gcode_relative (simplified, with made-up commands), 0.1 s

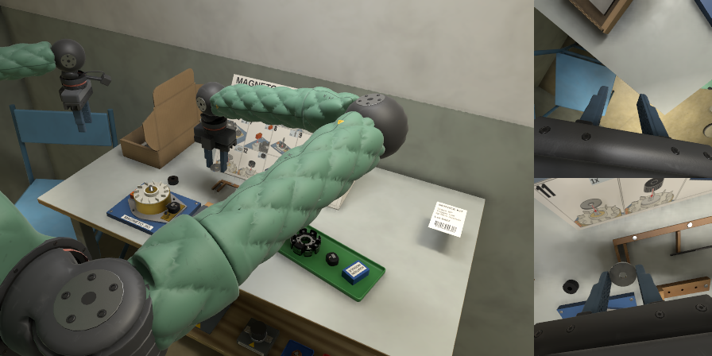R 761 29 86, 0 0 -100, -4 -100 0, 38. L 685 434 151, 0 0 -100, -90 -44 0, 44. Base. Camera -134 -546 818, 73 34 -59, 43 -90 2

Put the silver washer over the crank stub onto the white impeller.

T1 G91 G1 X-5.2 Y3.7 Z1.4 A0.0 B0.0 C0.0 S0.0
